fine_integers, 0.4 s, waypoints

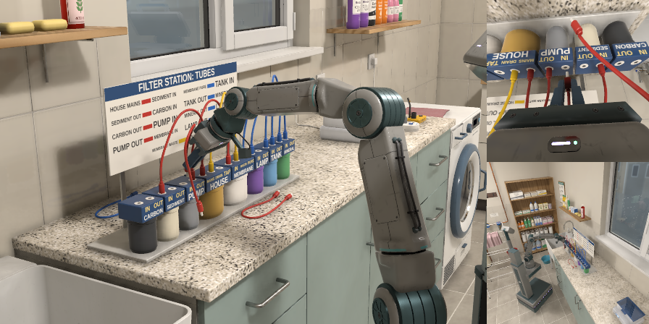R 475 -471 1094, 58 -38 -72, 55 84 0, 13. Base. Camera 420 1108 1523, -5 -96 -26, -100 5 -2
47510,-47081,109366,6849,22994,-2764,1255,0,0,0

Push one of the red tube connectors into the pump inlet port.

49176,-48156,108593,6943,22992,-2814,0,-6,-2,-4
